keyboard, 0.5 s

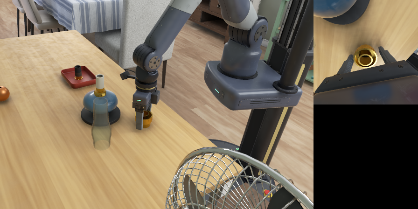R 2 565 772, 1 100 0, 28 0 96, 78. Base. Camera 1346, 4 55 84, 100 -8 0

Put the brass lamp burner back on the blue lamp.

> a1 x27
